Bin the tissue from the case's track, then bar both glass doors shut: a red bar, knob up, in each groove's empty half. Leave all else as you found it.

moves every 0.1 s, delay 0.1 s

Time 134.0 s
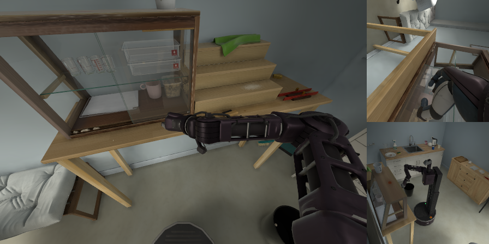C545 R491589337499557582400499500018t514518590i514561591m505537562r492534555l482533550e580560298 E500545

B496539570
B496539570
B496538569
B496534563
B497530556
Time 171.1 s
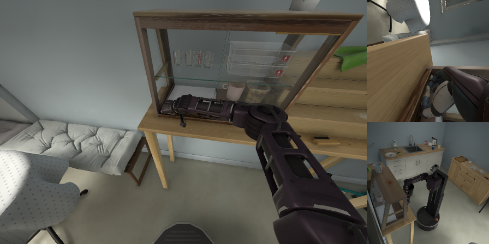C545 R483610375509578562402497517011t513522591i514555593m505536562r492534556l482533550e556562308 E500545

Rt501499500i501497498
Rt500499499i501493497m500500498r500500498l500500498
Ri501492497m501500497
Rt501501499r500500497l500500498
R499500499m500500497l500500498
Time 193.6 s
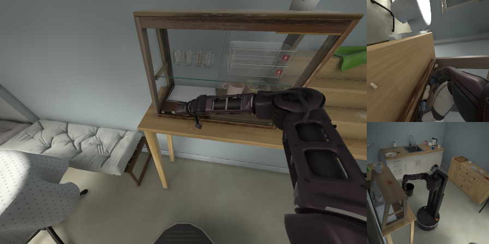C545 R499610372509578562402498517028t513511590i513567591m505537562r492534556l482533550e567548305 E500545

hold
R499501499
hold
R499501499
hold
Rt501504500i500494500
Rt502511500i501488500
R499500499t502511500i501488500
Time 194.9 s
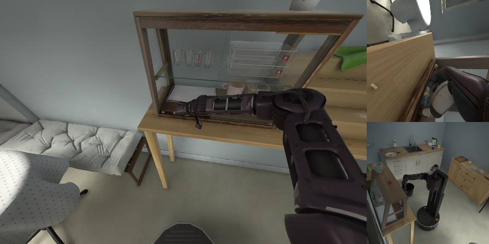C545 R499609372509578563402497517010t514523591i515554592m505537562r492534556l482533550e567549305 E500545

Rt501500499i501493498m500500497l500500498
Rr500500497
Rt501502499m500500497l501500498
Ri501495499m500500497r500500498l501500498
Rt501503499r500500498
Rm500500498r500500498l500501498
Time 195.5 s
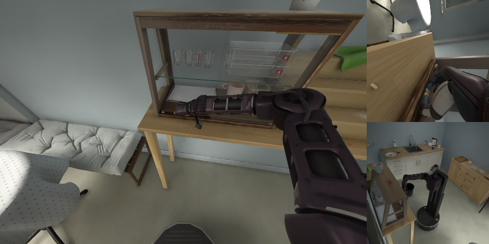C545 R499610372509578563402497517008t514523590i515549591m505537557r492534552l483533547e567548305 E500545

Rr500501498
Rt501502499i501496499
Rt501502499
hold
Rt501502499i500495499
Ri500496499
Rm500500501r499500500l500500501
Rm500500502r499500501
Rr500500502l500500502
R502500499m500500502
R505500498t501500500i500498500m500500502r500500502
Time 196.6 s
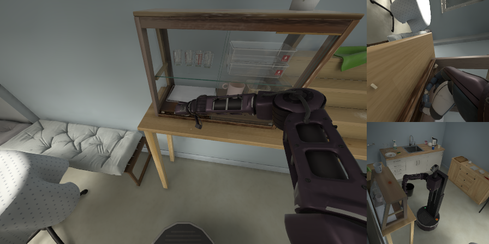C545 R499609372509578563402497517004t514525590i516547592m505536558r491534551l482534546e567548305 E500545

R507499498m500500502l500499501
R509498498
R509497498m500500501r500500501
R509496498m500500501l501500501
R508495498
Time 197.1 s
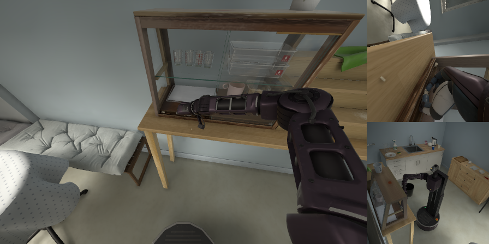C545 R503609372509578562402497517004t514525591i515547592m505536560r492534553l482533548e570548304 E500545

R506495498
R503493496
R498491492499499499500
R494493485496496499500i500498500
R491498480493493499500t500502500i500504500m500500502r500500501l500500501e496481498
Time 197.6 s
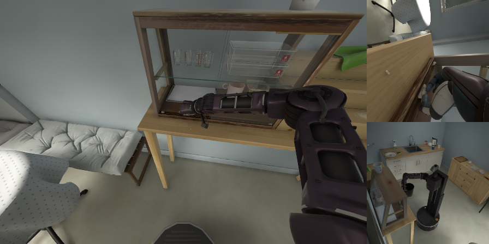C545 R505606370509578562401498517003t515525591i516546592m505536560r492534554l482533549e572545303 E500545

R491501481490492499500e491481500
R492502485489491499500r500500501l500500501e493491501
R492502490489490499500i499503500e501513502
R492504490487488499500e505529503
R493504491486488499500
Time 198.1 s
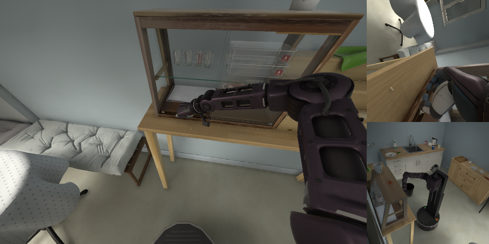C545 R501606362502587550400501503003t515527591i515550592m505536562r492534555l482533550e570540303 E500545

R492504491487488499500
R491505491487488499500
R492506492488489499500
R494508492492493500500
R496510493497497500500
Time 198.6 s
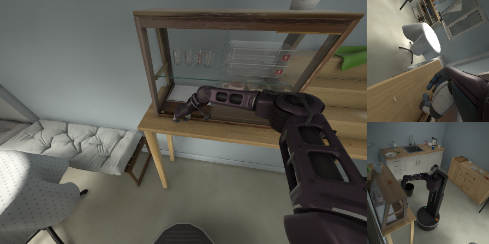C545 R498609357496596528402501482004t515527591i515551592m505536562r492534555l482533550e567552306 E500545

R498507495
hold
hold
hold
R501497502503502500500t499489500i499512500
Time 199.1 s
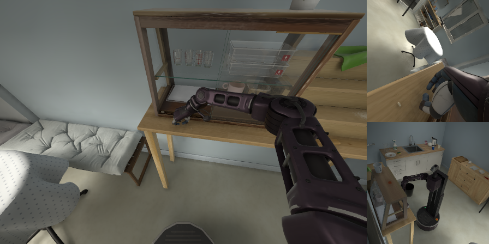C545 R497612356495597525402500479004t515527591i515551592m505536562r492534555l482533550e566554306 E500545

R504494504505505500500t497485500i498516499
R505491505507506500500t498487501
R505491505507506501500t499493500
R504492505507506501500i500502500
R504491505507506501500e506487497
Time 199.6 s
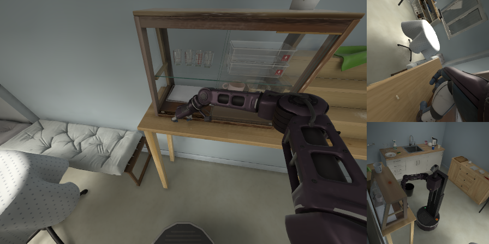C545 R499609359497594535401501488026t513513591i513567591m505536562r492534555l482533550e569551305 E500545

R504491505507506500500e504484497
R504491505507506500500
R504492505507506500500
R504492505506506501500
R504492505506506501500
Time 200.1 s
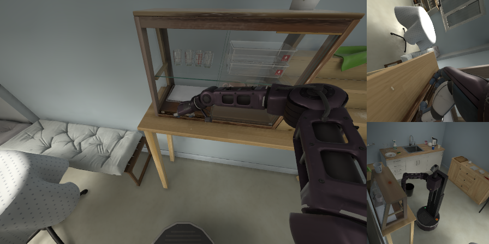C545 R502605362500589546400501498027t513512591i513567591m505536562r492534555l482533550e571544303 E500545

R504492505507506500500
R503494506507506500500
R502497507507506500500e494486499
R501501508506506500500e495495501
R500503509506506501500e496501502
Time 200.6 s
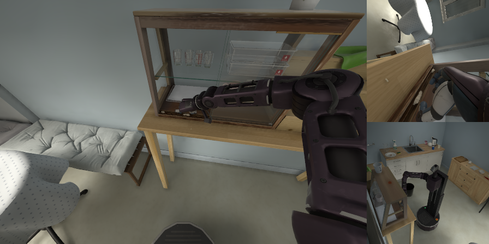C545 R504602366505583556400500509027t513512591i513567591m505536562r492534555l482533550e570537302 E500545

R498505510506506501500e500512503
R498505511507505501500e502520504
R500503508505504500500
hold
hold
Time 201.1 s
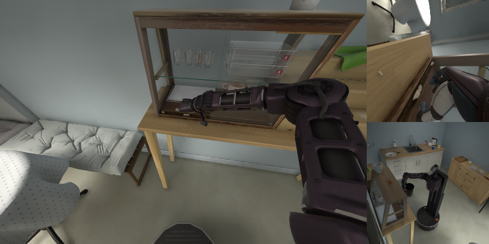C545 R504604371509578562402498517027t513512591i513567591m505536562r492534555l482533550e570542303 E500545

hold
hold
R499507500
R500514500
R500514500
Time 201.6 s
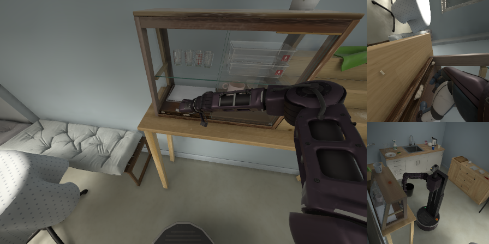C545 R505606371509578562402498517027t513512591i513567591m505536562r492534555l482533550e570543303 E500545

R500509500
R500505499
hold
Rt500499500
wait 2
Rt502510500i501488500
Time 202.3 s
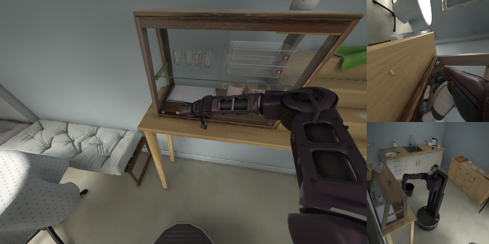C545 R505610372509578562402498517027t512512590i513567591m505536562r492534555l482533550e571547304 E500545

R499499500t502511500
Ri501488500
Rt502506500i501495500
Rt501504500i500495500
Rt501505500
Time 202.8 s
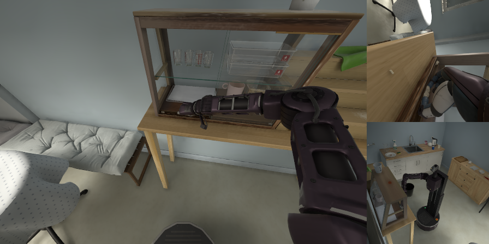C545 R505609372509578562402498517011t513522591i515555592m505536562r492534555l482533550e570547304 E500545

Rt500498499i500497499
Rt501501499i501494498m500500498r500500498l500500498
Rm500500497
Rt501501500i501496499r500500498
Rt501502499i501496499m500500498r500500498l500500498
Rm500500498r500500498
Rt500502499i500496499r500500498
Ri500496499m500501498r500501498l501501499
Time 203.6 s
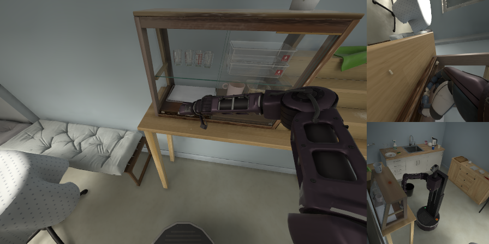C545 R505609372509578562402498517007t514523590i515550591m505536558r492534551l482533546e570547304 E500545

Rt500502500
Rl500501499
Rt501502499i501496499m500500499
hold
Rt501502499i501496499
Rt500502499
hold
R500501499
R502500499t500501500m500500501
R505500498i500498500m500500502r500499501l501499501
R507499498r500499502
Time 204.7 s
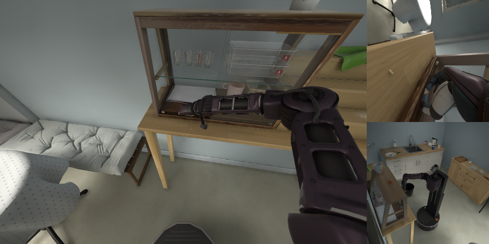C545 R505609372509578562402498517004t514526590i516547591m505537556r492535550l482534545e571546304 E500545

R508498498m500500502l500499502
R508497498m500500502r500500502
R507496498m500500502
R507496499m500500502l500500501
R505495498r500500501
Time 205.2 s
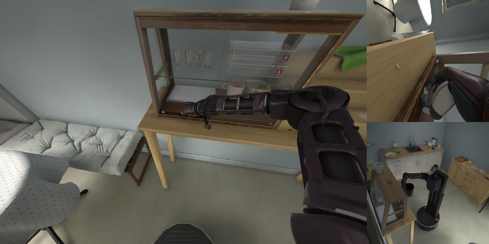C545 R509608371509578562402498517004t514526590i516548592m505537559r492534553l482533547e574545302 E500545

R502493495
R498491492499499500500i500498500m500500501l501500501
R493493486497497500500r500500501
R488497481494494499500t500501500i499504500m500500502r500500502l500500501
R487500482492492499500l500500501e483474502
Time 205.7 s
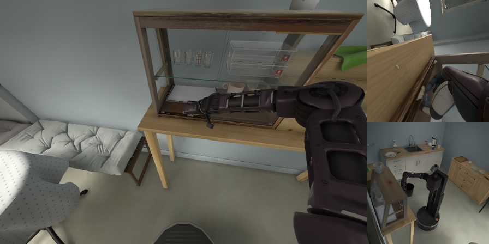C545 R510605368508579561401498516002t515526590i516545592m505536561r492534554l482533549e575541301 E500545

R489501487492493499500l500500501e484480502
R489502490491493499500i500503500e495502503
R488503491489490499500e506527504
R487504491487488499500e505536506
R487504492486487499500
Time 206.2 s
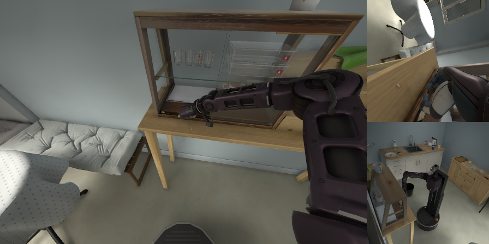C545 R504607361502587549400501502004t515527590i515551591m505537562r492534555l482533550e571539302 E500545

R486504492486488499500
R486505492487488499500
R489507492490490499500
R493510493494494500500
R496509494
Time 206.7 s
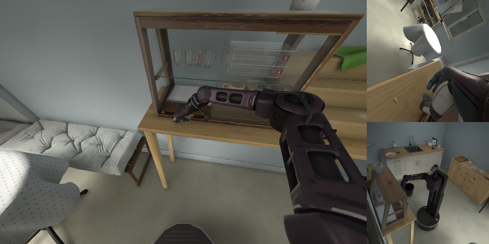C545 R498610357495596528402501481004t515527590i515551591m505537562r492534555l482533550e567551305 E500545

R498505496
hold
hold
hold
R506494504505504500500t499490500i498511500
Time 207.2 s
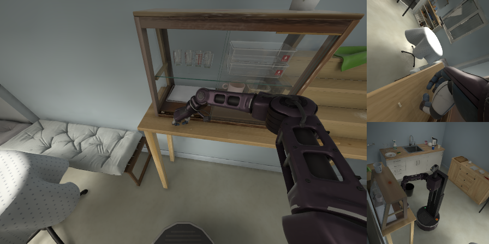C545 R497612356495597526402500479004t515527590i515551591m505537562r492534555l482533550e566553306 E500545

R513489507509508500500t498485501i498516500
R517485508512511501500i498514500
R517485508512511501500t499492500
R516485509512511501500e514476490
R515486509512511501500e509473491
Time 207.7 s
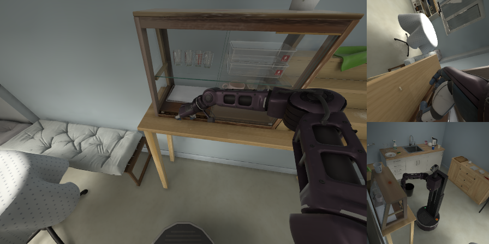C545 R504607360499591542400501494027t513512591i513567592m505537562r492534555l482533550e573547303 E500545

R513489510512511501500e503473493
R511493511512510501500e496475496
R506500513511509501500e499497500
R501505515510509501500e505519502
R500506513508508500500e505524503
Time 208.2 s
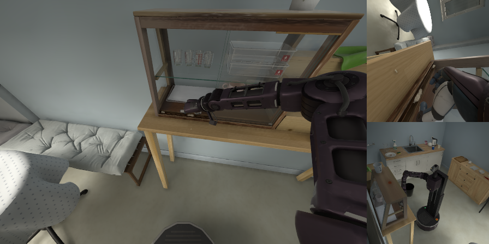C545 R510603367506581558401499512028t513512591i513567591m505537562r492534555l482533550e574537300 E500545

R500502508e504516501
R499500502502501500500e502506500
hold
R499499499
R499501499
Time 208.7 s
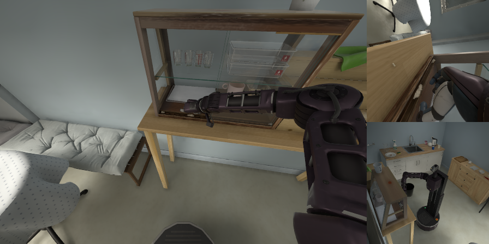C545 R510605370509577563402498517028t513512591i513567591m505537562r492534555l482533550e576543301 E500545

R499507500
R498513501
R498513501
R499510500
R499505499
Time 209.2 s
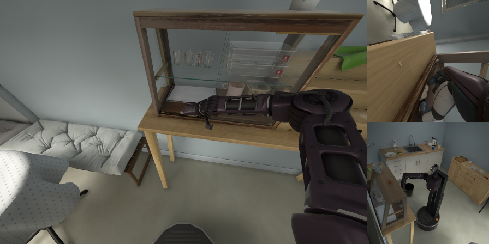C545 R510609371509578562402498517028t513512591i513567591m505537562r492534555l482533550e575547301 E500545

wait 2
Rt501500500
hold
Rt502510500i501488500
Rt502512500
R499500500i502488500
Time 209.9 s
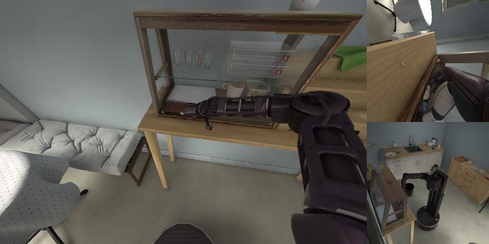C545 R510610371509577563402498517026t512513590i513565592m505537562r492534555l482533550e575548302 E500545

Ri501495500
Rt502504500i501495500
Rt501505500
Rt501499500i500497499
Rt501501499i501494498m500500498r500500498l500500499
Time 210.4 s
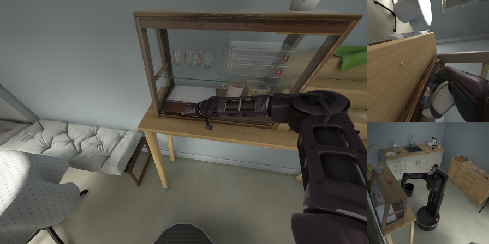C545 R510610371509577563402498517011t513522591i515554592m505537562r492534555l482533550e575548302 E500545

Ri501494498m500500497l500500498
Rr500500497
Rt501502499i501495499m500500497l501500498
R500501499t501502499r500500498l501500498
Rm500500497r500500498
Rt500502500i500496499l500501498
Rr500501498
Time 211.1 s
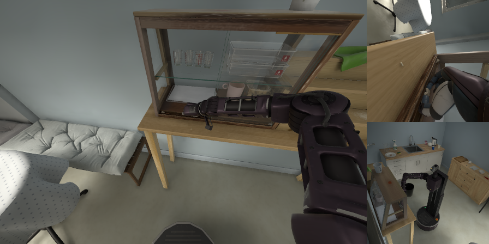C545 R510610371509577563402497517007t514524590i515549591m505537556r492534551l483533546e575548302 E500545

Rt500502499i500496499
Rt501502499i501496499
Rt501502499
Rt501502499
Ri500496499
Ri500497500
Rt500501500m500500501r499500501l500500501
Rm500500502
Rr500499502l500500502
Rm500500502r500499502
Rm500500502r500499502l500499502
Rm500500502
Rr500500501
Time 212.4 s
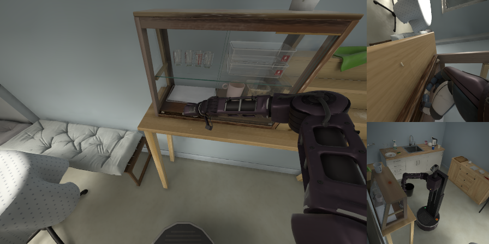C545 R510610371509577563402497517003t514526590i516547591m506536559r491534553l482533548e575548302 E500545

Rm500500501r500500501
Ri500498500m500500501
Rr500500501l501500501
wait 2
R497501500
R495500501m500500501
R493499501
R491498501
R490497501
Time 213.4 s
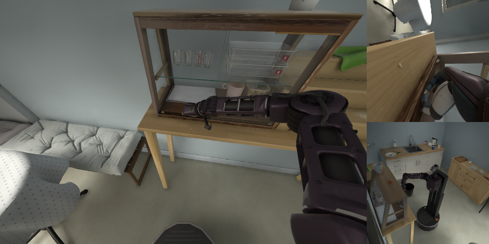C545 R509609371509578563402498517003t514526591i516546592m506536561r492534554l482533549e574548302 E500545

R490496501
hold
hold
hold
hold
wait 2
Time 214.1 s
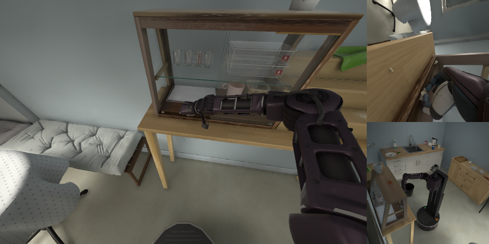C545 R506608371509577563402498517002t514526590i516546592m506536561r492534554l482533549e572547303 E500545

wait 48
R498501499
R498502498
R498501496
R498501496
R497501496
R497500496
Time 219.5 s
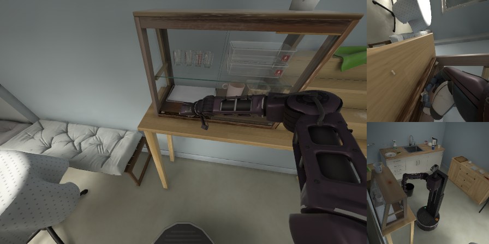C545 R505609370509577563402498517002t514526590i516546592m506536561r492534554l482533549e573548303 E500545

R497500496
hold
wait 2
R499499498
R498498497
R498497496
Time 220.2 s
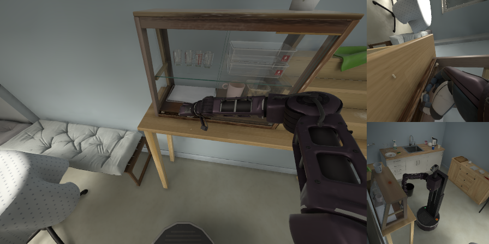C545 R505609369509578563402498517002t514526590i516546592m506536561r492534554l482533549e573549303 E500545

R498496496i500499500
R498496495
R497497495t500501500i499506500m500501501r500500501l500500501
R497498496
Ri500504500r500500501
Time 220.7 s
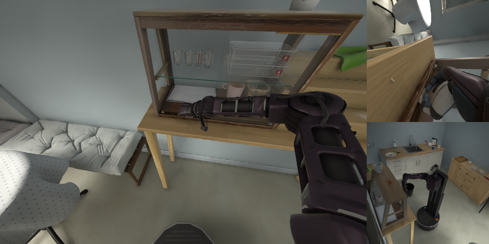C545 R504608367509577563402498517002t514527590i516546592m506536561r492534554l482533549e574549302 E500545

R499499499i500502500
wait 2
R499496499t499489501i498512500
R500494500t498485501i498517500
R501494501t498486501
R502495503t499492499
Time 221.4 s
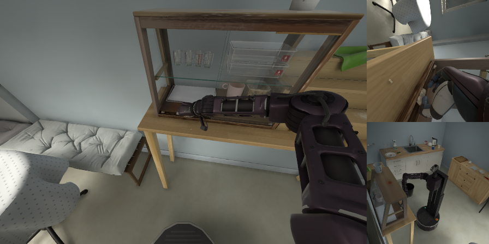C545 R504606367509577563402498517017t513519591i514561592m506537562r492534555l482533550e574548302 E500545

R502496504t500497499
R502497504
R502497503
R502497503
R502498502
